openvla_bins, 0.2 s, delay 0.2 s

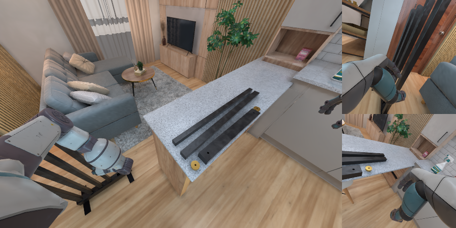R 744 16 530, 1 70 72, 34 -68 65, 75, tips 22 10 153, 30 105 155, 6 106 155. L -514 363 845, -59 0 81, 74 -42 53, 44, tips 21 -25 153, 30 -90 155, 6 -90 155. Base. Head 20 46. Camera 1392, 0 -69 -72

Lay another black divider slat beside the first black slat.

128 128 128 128 128 128 160 128 128 128 128 128 128 128 128 128 108 149 132 144 122 131 95 128 128 128 128 128 128 128 128 128 128 128 128 128 128
